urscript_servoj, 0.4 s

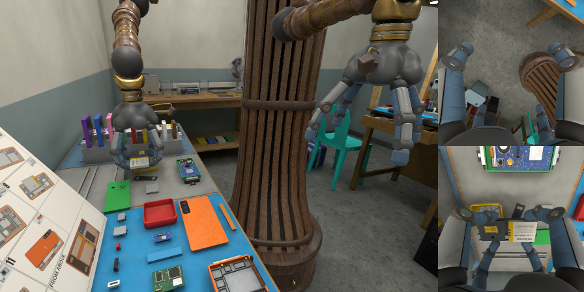R joints 96 63 -126 98 53 -64 45, 423 -545 67, 0 -1 -100, 91 -42 0, 83, tips 0 -51 179, 52 -1 178, -1 51 178, -53 1 179. L joints -80 46 89 99 -46 -97 74, 587 16 214, 0 0 -100, 0 -100 0, 195, tips 0 110 179, 110 0 179, 0 -110 179, -110 0 179. Torso joints 610. Base. Camera 1037 -287 362, -93 -1 -37, -2 100 2
servoj([1.6802, 1.0916, -2.1918, 1.7124, 0.9276, -1.1102, 0.7802]) # right
rq_move(147) # right
set_thumb([0.000, -0.051, 0.179]) # right
set_index([0.052, -0.001, 0.178]) # right
set_middle([-0.001, 0.051, 0.178]) # right
set_ring([-0.053, 0.001, 0.179]) # right
servoj([-1.3877, 0.7951, 1.5460, 1.7300, -0.8021, -1.7001, 1.2910]) # left
rq_move(0) # left
set_thumb([0.000, 0.110, 0.179]) # left
set_index([0.110, 0.000, 0.179]) # left
set_middle([0.000, -0.110, 0.179]) # left
set_ring([-0.110, 0.000, 0.179]) # left
set_torso([0.610])
set_base([0.000, 0.000, 0.0000])

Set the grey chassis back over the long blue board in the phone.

servoj([1.6833, 1.0322, -2.2672, 1.8635, 0.7892, -1.1845, 0.9750]) # right
rq_move(166) # right
set_thumb([0.000, -0.042, 0.176]) # right
set_index([0.040, 0.004, 0.175]) # right
set_middle([0.004, 0.039, 0.175]) # right
set_ring([-0.039, -0.006, 0.175]) # right
servoj([-1.3883, 0.7945, 1.5467, 1.7289, -0.8013, -1.6984, 1.2918]) # left
set_base([0.000, 0.000, 0.0002])
